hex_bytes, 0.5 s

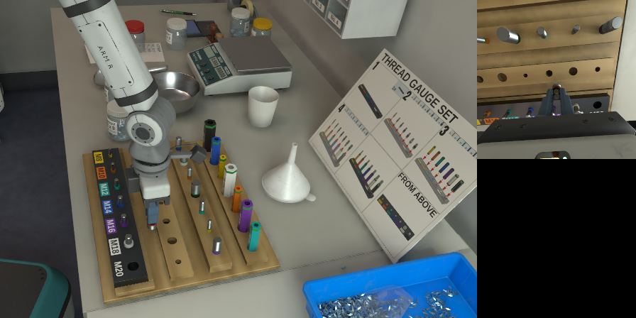R -97 718 687, 0 100 0, 31 0 -95, 13. Base. Camera 782, 7 63 77, 99 -10 0

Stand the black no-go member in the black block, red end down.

66BAE2716800800800FF7800800800
